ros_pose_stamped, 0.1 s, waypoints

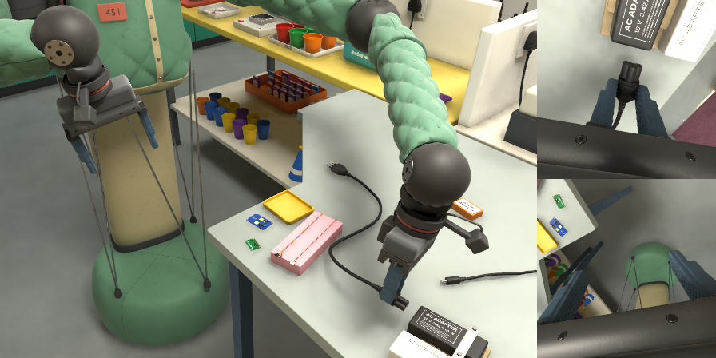R 685 -171 215, -5 22 -97, -8 -97 -22, 97. L 1038 139 64, 1 -19 -98, 41 -89 18, 23. Camera 1412 -287 639, -72 39 -57, 48 88 0
right_pose: {position: {x: 0.6847, y: -0.1708, z: 0.2154}, orientation: {x: -0.993, y: 0.039, z: 0.028, w: 0.111}}
right_gripper: {position: 0.0970}
left_pose: {position: {x: 1.0376, y: 0.1386, z: 0.0637}, orientation: {x: 0.973, y: 0.209, z: -0.017, w: 0.095}}
left_gripper: {position: 0.0229}

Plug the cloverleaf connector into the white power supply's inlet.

right_pose: {position: {x: 0.7761, y: -0.1256, z: 0.2027}, orientation: {x: -0.965, y: 0.083, z: 0.051, w: 0.243}}
right_gripper: {position: 0.0850}
left_pose: {position: {x: 1.0394, y: 0.1352, z: 0.0899}, orientation: {x: 0.949, y: 0.227, z: -0.039, w: 0.213}}
left_gripper: {position: 0.0001}
